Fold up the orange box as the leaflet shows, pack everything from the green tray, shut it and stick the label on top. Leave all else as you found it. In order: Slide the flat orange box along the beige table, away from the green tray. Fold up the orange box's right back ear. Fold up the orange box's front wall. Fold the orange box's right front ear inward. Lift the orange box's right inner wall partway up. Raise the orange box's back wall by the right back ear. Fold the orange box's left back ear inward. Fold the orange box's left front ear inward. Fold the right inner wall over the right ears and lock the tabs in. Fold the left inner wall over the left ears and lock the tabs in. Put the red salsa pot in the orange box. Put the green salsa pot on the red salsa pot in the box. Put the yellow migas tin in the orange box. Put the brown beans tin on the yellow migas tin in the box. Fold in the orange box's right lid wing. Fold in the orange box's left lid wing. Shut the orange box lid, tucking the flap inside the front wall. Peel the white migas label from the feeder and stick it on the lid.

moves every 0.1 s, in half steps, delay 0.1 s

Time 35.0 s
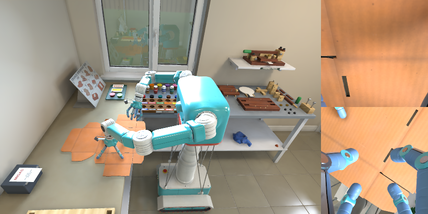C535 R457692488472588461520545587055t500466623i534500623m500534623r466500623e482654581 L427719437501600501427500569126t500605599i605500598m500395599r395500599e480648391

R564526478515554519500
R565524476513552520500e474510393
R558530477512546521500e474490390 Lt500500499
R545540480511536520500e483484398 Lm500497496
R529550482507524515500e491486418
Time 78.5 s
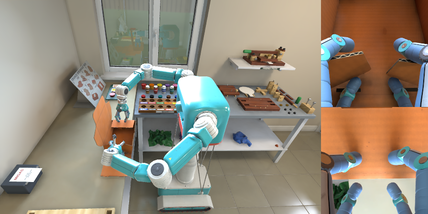C535 R436695485499596473428518567049t500470622i531500622m500533623r467500623e473632562 L437707434500558582570441541060t500539624i540500623m500465622r465500623e500661359

R499500508 L507526502
R499498508 Lt500498499i494500500m500488502r490500502
R498498507 Lm500487502
Li493500499m500486502r489500501
R500502503t500498500i502500500m500501500r499500500 Lr488500501
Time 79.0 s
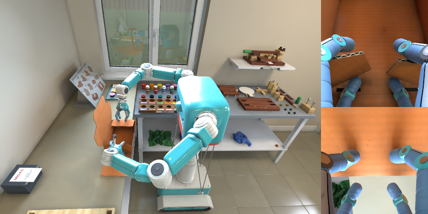C535 R436694487499596473428518567052t500468623i533500623m500533623r467500623e474632563 L437707434500558582570442542059t500538623i539500624m500465623r465500623e500661358

Rt500497500 Lm500485502
Lm500484502r487500502
Lm500483502r486500502
Rt500498501i501500501 Li494500500
R497498500 Lm500482501r485500501
R497496500499500498500t500498501 Lm500481501r484500501
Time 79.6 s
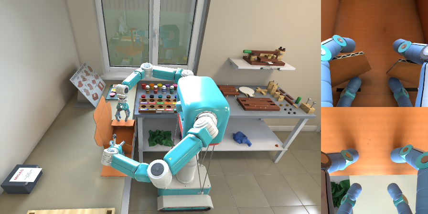C535 R436694487499596473428518567055t500466623i534500623m500534623r466500623e474632563 L437707434500558581570442542059t500538623i539500623m500465623r465500623e500661358

R496494498497500500500 Li493500499
Lt500499500m500480501r483500501
Lt500500501m500479501
Lr482500501
Lm500478501
R497502500t500501500 Lt500499499r481500501
R497506500 Li495500500m500477501
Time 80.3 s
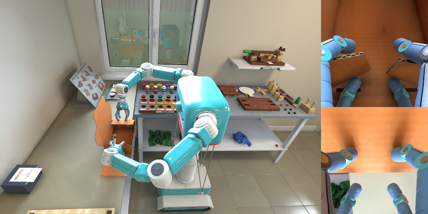C535 R436693487500596472428519566056t500465624i535500623m500534623r466500623e474632564 L437707434500558582570441542061t500539624i537500623m500465623r464500623e500661359

R499510498502502499500 Lm500476501r480500501
R500514500
R500516500t500501499 Lm500475501r479500501
R500518500503500498500t500501499i499500499 Lr479500500
R500518500 Lm500474501r478500500
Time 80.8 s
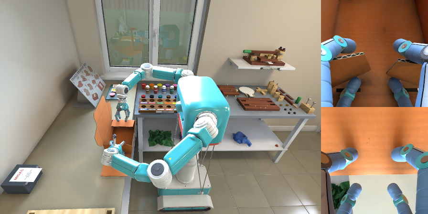C535 R436694487499596472428519567055t500465623i535500623m500534623r466500623e474632563 L437707434500558582570442542060t500538623i537500623m500465623r464500623e500661359

R500518500i498500500 Li496500500r478500500
R500520500504500499500 Lm500473500r478500500
R500522500506500498500 Lm500473500r477500500
R500520500i497500501 Li497500500m500472500
R500520500505500496500
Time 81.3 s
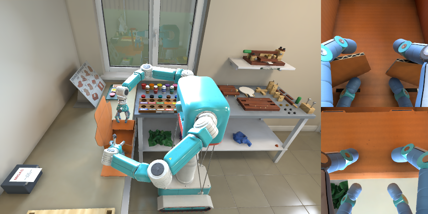C535 R436697487499596474428518567055t500466623i535500622m500534623r466500623e473634562 L437707434500558582570441542060t500538623i537500623m500464623r463500623e500661358

R501520502 Lm500471500r477500500
R500516503i497500501 L504526502t500500501i498500500r476500500
Ri496500501
Rt500500501i495500501 Lm500470499
hold
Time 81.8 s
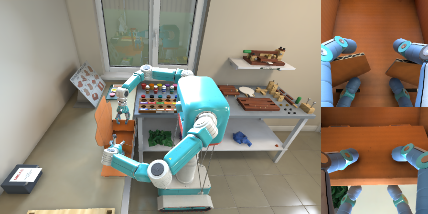C535 R436700487500597475428518568055t500466623i536500624m500534623r466500623e473635561 L437707434500558582569441542061t500538624i537500623m500464623r463500623e500661358

R498506501i495500500 Li499500500
Lt500500499i499500499r476500499
R500508500507500499500i495500499 Lm500469498
R502516496514500499500 Li499500499
R504520492519500498500
